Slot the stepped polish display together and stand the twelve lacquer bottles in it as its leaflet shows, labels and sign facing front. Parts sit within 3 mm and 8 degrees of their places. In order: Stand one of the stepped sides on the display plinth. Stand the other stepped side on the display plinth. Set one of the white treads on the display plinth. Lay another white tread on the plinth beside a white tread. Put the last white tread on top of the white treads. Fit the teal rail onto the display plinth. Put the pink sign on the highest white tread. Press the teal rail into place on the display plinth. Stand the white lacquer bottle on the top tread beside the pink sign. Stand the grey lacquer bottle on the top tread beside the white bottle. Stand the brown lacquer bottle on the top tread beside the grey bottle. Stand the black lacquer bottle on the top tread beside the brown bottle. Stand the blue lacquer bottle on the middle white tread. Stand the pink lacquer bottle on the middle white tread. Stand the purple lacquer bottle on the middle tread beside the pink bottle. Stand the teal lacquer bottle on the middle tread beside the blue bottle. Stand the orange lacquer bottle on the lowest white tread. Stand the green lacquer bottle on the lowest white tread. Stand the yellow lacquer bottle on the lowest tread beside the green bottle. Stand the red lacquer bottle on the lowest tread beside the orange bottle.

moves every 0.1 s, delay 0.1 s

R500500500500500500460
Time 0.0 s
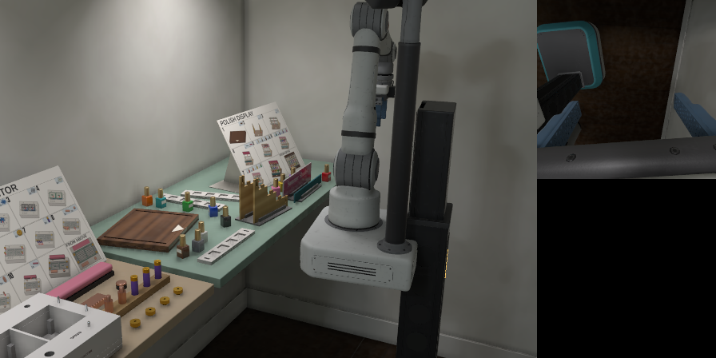C518 R599630791501600500531499595110e571540707

R495502500500499500460
R488505499500498500460
R475511498500494500460
R460517497500490500460
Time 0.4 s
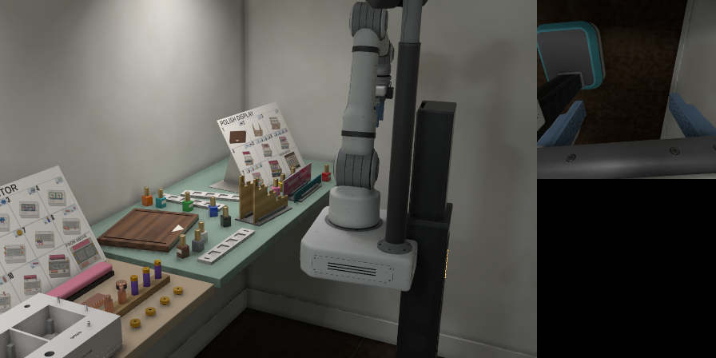C518 R596632790501600500529500596094e571540707

R448523497500484500460
R441526497500480500460
R438527496500477501460
R437527496500475501466
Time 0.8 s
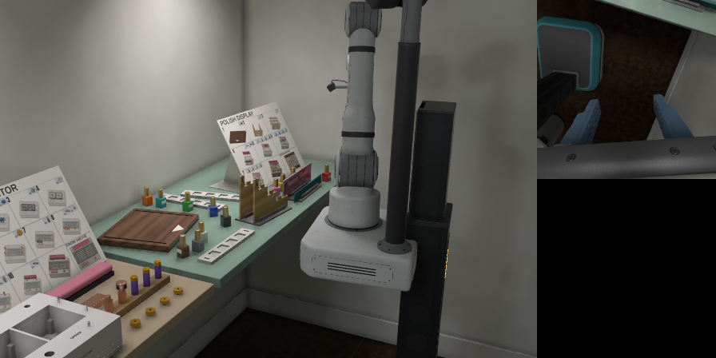C518 R575641789501600500507500600058e567540706

R438527496500473501500
R438527497500472501500
R438528497500472501500
R437528497500472501500
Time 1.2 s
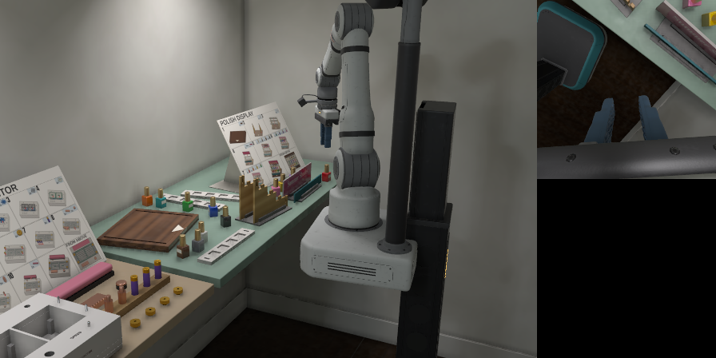C518 R550652788501600500470500595028e562541710

R437528496500472500500
R438529496500473501500
R440531497500475501500
R442535498500477501500
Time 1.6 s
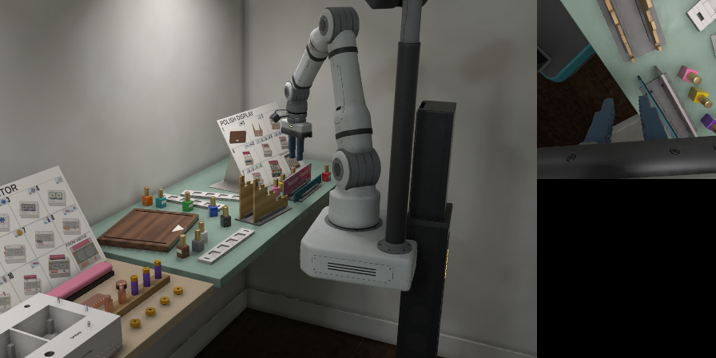C518 R524664786501600500436500577028e552544719

R448540498500480501500
R458544498500483501500
R473540499500488501500
R487531500
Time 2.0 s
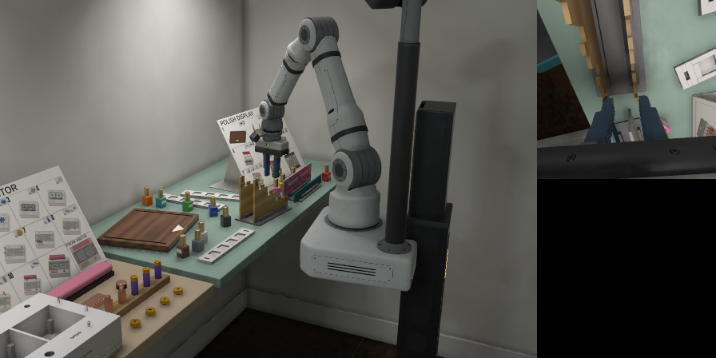C518 R505680785501600500418500558028e539552729

R496517501
R500507500
R500501500
hold
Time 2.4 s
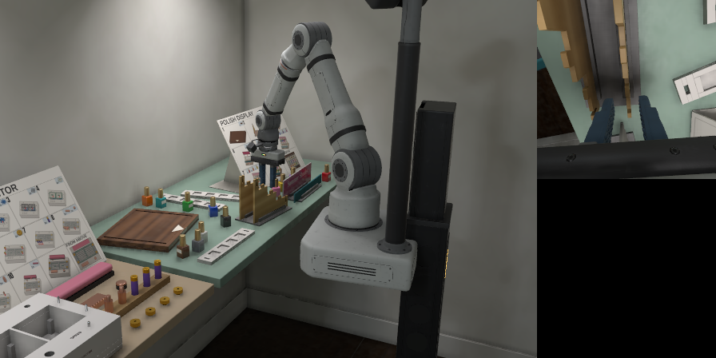C518 R503686785500600500417500556028e534556734

hold
R499506500
R498513500
R498524499
R498529500500501500500
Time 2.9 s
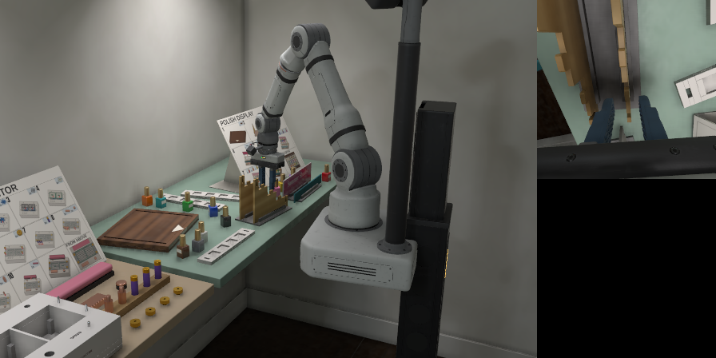C518 R503690785500600500417500556028e533557736

R500527499
R500518500
R500509500
hold
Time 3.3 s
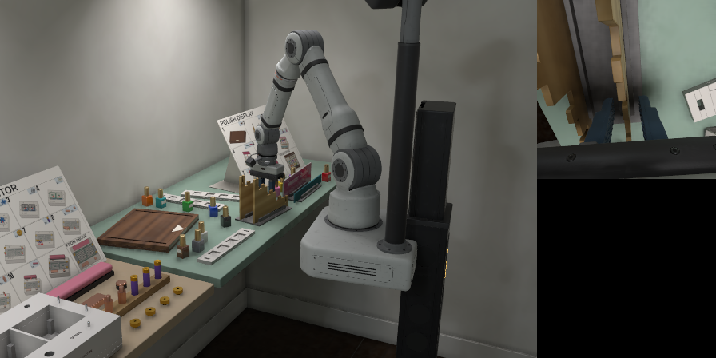C518 R502699785500600500417500556028e530562741

R500500500
hold
hold
R500500500500500500472
hold
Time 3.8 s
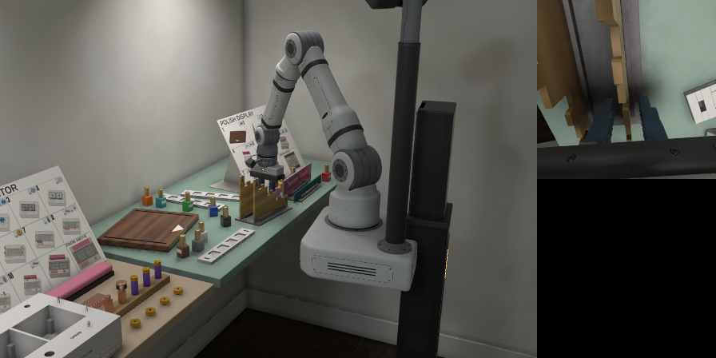C518 R502700785500600500417500556028e529563742

hold
hold
hold
hold
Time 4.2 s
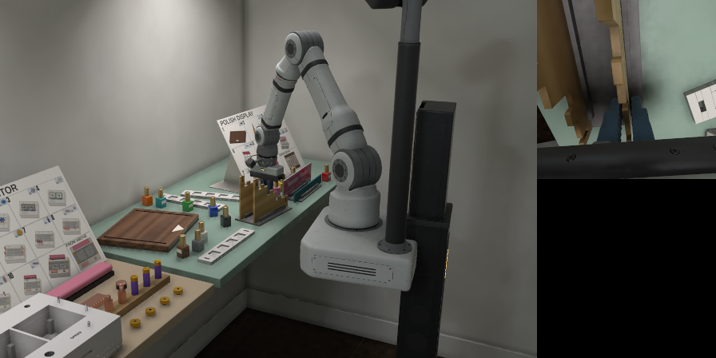C518 R502700785500600500417500556006e529563742

hold
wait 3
R500491500
R499481500
R496465495500503500500
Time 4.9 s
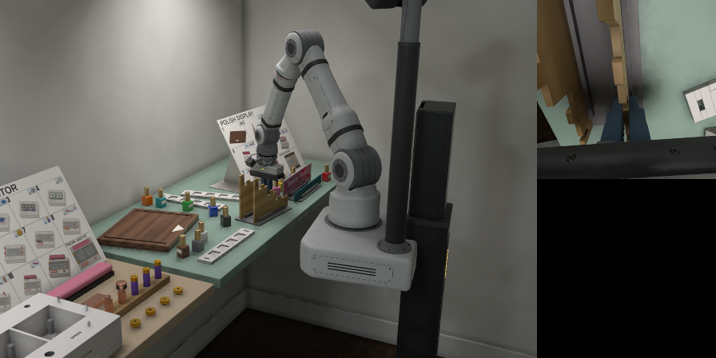C518 R502698785500600500417500556005e530562741

R490454489500507500500
R479453477499511500500
R468460467499514500500
R459473458499516500500
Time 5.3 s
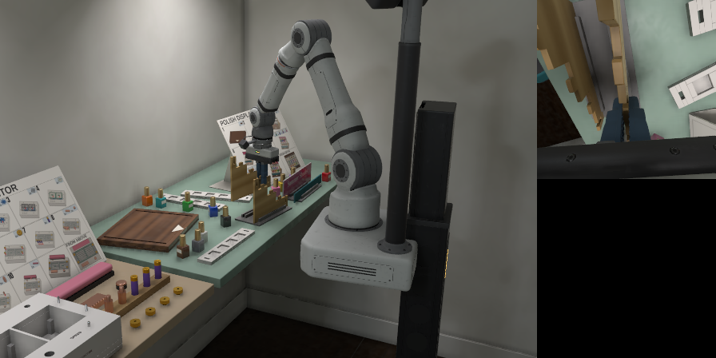C518 R497681779500600500424500565005e533554730

R455483453499518501500
R454492450499519501500
R453498450499520501500
R452503451499521501500
